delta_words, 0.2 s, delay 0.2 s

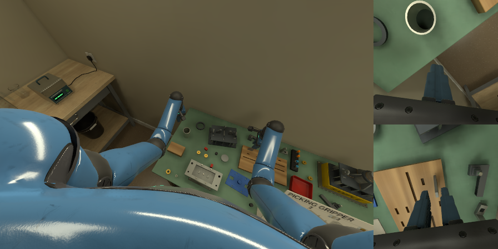R 439 795 339, -1 100 0, 38 0 92, 21. L -59 783 530, 0 100 1, -97 0 -26, 0. Base. Camera 902, 0 85 53, 100 0 0

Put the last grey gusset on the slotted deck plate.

R right 1 down 8 tipright 1 L right 0 B500500500
